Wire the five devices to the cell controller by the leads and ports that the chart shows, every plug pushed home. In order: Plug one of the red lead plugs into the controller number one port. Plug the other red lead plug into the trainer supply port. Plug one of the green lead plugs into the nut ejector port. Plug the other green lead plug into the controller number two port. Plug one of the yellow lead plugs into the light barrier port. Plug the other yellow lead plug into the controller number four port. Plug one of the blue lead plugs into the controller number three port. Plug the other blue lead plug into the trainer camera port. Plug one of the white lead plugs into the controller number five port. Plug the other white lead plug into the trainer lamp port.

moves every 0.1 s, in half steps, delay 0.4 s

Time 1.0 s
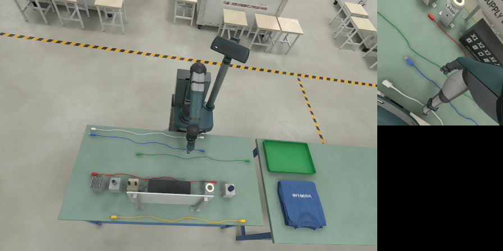C559 R546821404501582557498557418096t515488623i521606624m504606625e543719475

hold
R500496500
R500484500e500484500
R500468500e499466498
R500458500e500458500
R500448500e500460504
R500448500e501460506
R500458500e500460500
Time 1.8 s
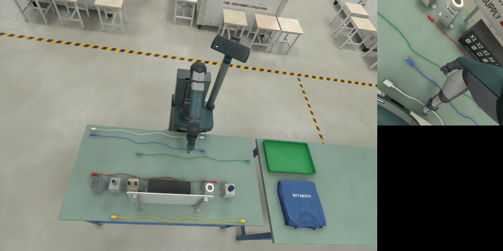C559 R546818404501582557498557418096t515488623i521606624m504606625e543718476

R500464500e501460497
R500460500e500460500
R500458500e500460500
R500462500e499460498
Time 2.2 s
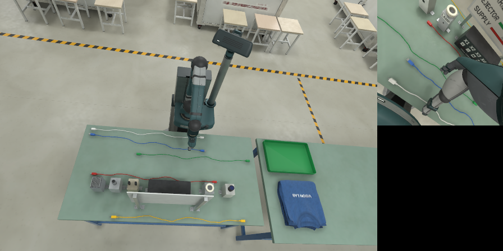C559 R546806404501582557498557418096t515488623i521606624m504606625e543706477

R500464500e499460498
R500468500e500460496
R498478501e500464491
hold
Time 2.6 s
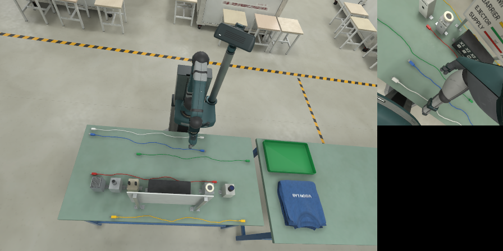C559 R546799404501582557498557418096t515488623i521606624m504606625e543700477

hold
hold
hold
hold
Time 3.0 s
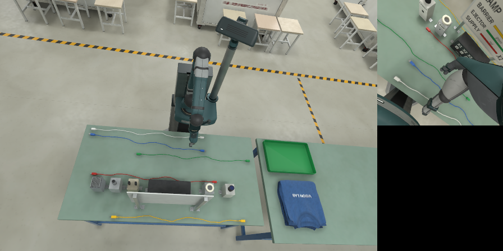C559 R545793404501582557498557418096t515488623i521606624m504606625e543690475

hold
Ri498500500m500487500
Ri496500500m500461491
Ri495500500m501444468
Rm502453454
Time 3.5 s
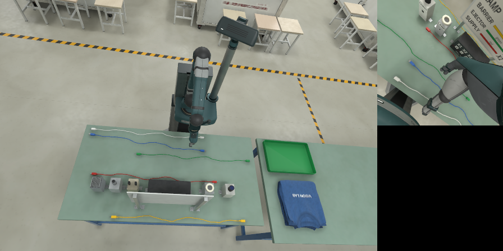C559 R545793404501582557498557418096t515488623i521606624m504606625e543691475

Ri498500500m502477460
hold
hold
Rm500500498
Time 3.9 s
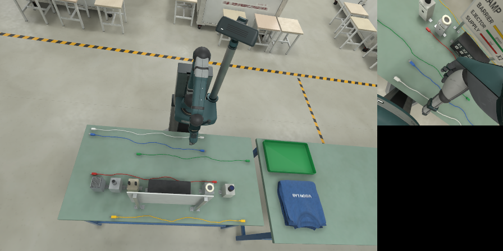C559 R545793404501582557498557418078t515488623i517605624m505556606e543691475

R505506493497500499500t500504501i499496501
R519520475491498500500
R532536457484498499500t500506501i500496501
R543550440476500497500t500505501i500495501m500500499
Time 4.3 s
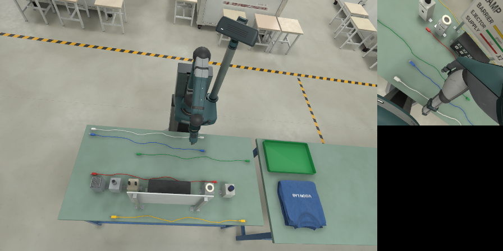C559 R545793404501582557498557418072t515488623i516605624m506544575e543691475

R550560432470502495500t500502500i500498500
R553562428470502493500
R555562427470504490500i500501500
R555564427469506489500
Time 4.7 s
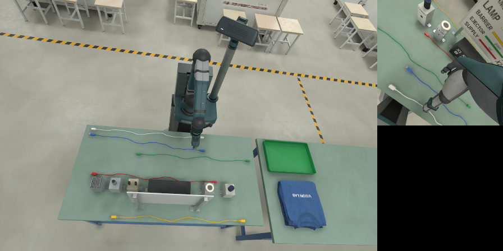C559 R550799397501587550499550413064t515493624i515601625m506544575e543690471

R555564427471506488500
R556564429470508486500
R552562431471508483500
R548558435474508484500
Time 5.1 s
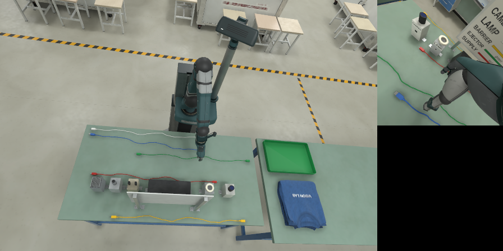C559 R562813380507595531499531405062t515494624i515599625m506544574e544690454

R542552442477506485500
R533540454480506488500
R522528469487504491500
R511516483493502495500
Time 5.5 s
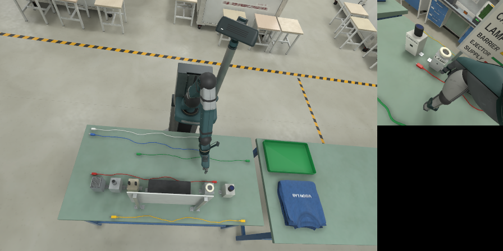C559 R573826364518598511496512401062t515494624i515599626m506544574e550696433

R505508493
hold
hold
R508520498499500498500
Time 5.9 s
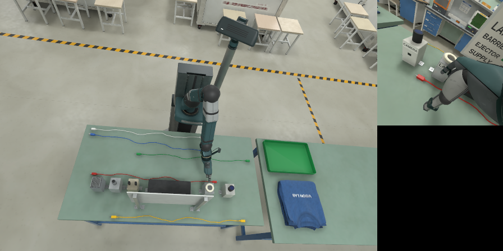C559 R580835354526597499494501400062t515494624i515599626m506544574e555704418

R517540494
R521550489499498498500
R521550492499498498500
R521550496499498498500
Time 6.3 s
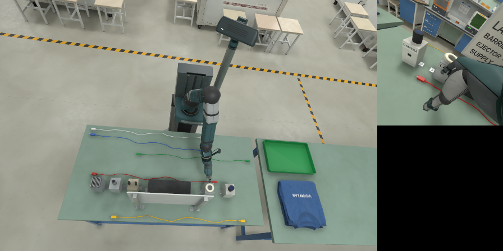C559 R581837354526596498494500400062t515494624i515599626m506544574e556706416

R517548498499498498500
R514540497
R509530500500498500500
R504514500
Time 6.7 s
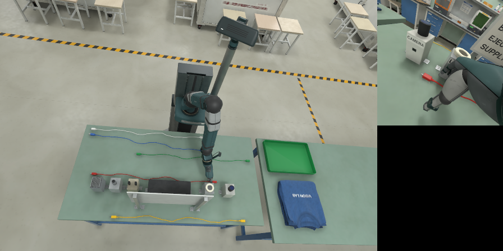C559 R585846352528596499495500400062t515494624i515599626m506544574e560712409

Rt500502501
hold
R499514503t501502501
Rt501508500i501494500
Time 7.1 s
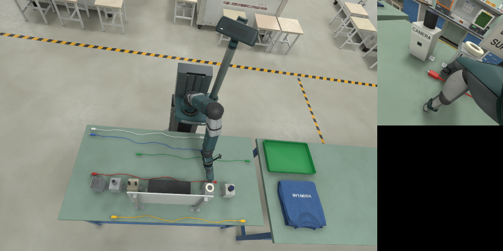C559 R588853351528596499496500400064t515493624i515600625m506544574e563718403

R498512510t501512500i501488500
R499512516t501513500i501487500
R498512519497498499500t501514501i500485501
R497512517t501514501i499485501
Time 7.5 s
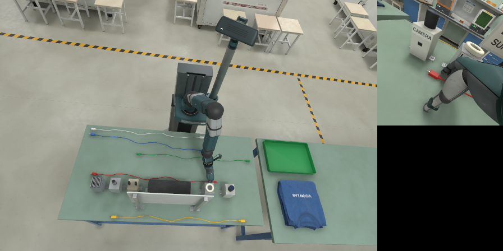C559 R588853351528596500496501400064t514493624i515600625m506544574e563718403

R497512517t502515500i500487500
R497512517t502514500i500489500
R497512517498498501500t502512500i500489500
R497512515t502510500i500495500
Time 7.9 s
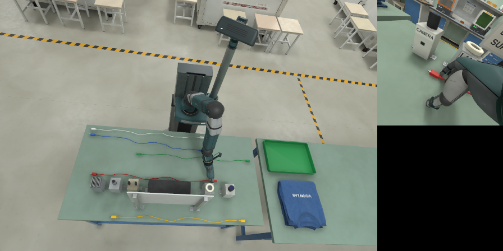C559 R589852355528596500498500400047t513503624i516587625m506544574e564718404

R497512517t502509501i500495500
R498512519t501498500i500497499
R500514518500498500500t502509499i502483497m500500499
R499510516t503521494i504471491m500500497
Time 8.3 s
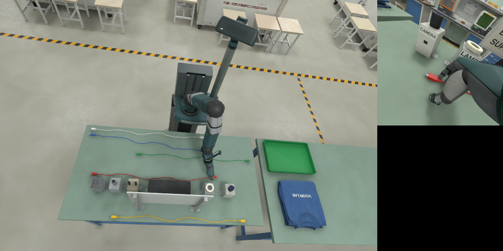C559 R589852358528596500499500400029t514516624i515575626m506544574e564717405

R498490510500500500500t504528490i505465486
R500464496498504496500t502522492i502480491m500500497
R501444493498508492500t500508498i500494499m500500497
R504438494499512489500t499484505i497522507m500500502
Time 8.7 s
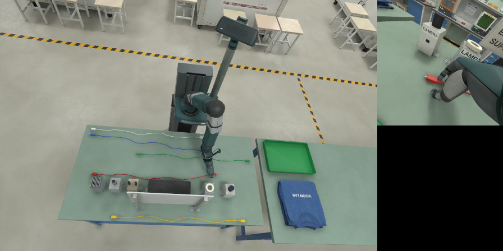C559 R588852361528596500500500400012t515528623i516565624m506544573e565716406

R504448495499510489500m500500502
R503472496499506494500
Rm500500502
R500500500
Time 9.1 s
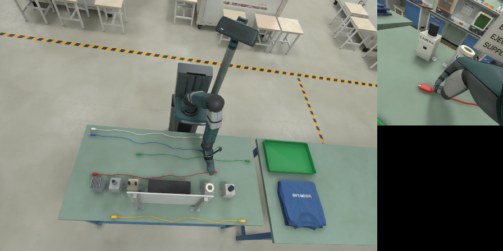C559 R589842361533594498494499400000t515538621i517551621m506544570e562709413

R500500500
R500494500499502498500m500500501
R502486499501504497500
R502486499501504497500
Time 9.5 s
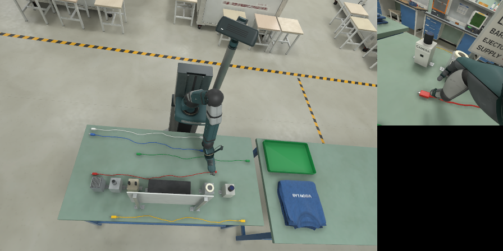C559 R589839360535593496492499400017t515524625i515569625m506544573e561707416

R500492500
hold
hold
R513518498500492504500
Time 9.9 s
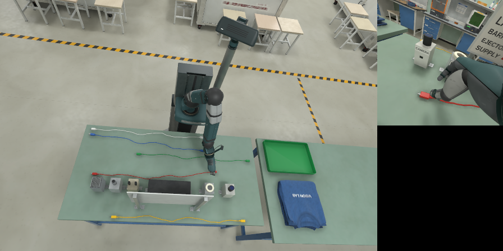C559 R590837360537593496490500400018t515524625i515570625m506544574e560706417

R524538499500484509500
R528546497501482511500
R527546500501482511500
R522546500500484509500
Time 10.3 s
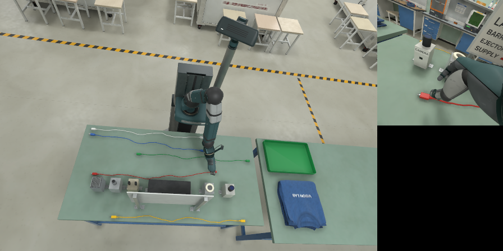C559 R590836360537593496490500400018t515524625i515570625m506544574e560705418

R518546500500490504500
R512540501501496502500
R505530502t500501500
R502520499
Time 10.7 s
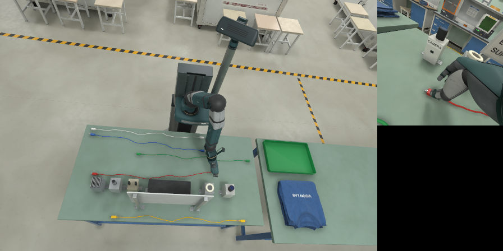C559 R595847360529596501504500400018t515524625i515570625m506544574e565712411

hold
Rt500503500i500497500
Rt501508499i501492499m500500498
Rt501515497i502486497m500500497
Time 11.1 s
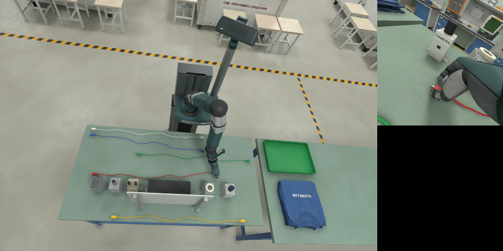C559 R597852360528596503507501400018t515524624i515570625m506544574e569717407

Rt502527492i503476492m500500497
Rt503535487i504473488m500500497
Ri504478489m500500497
R498510496t502529488i504477489m500500497
R498488496m500500497
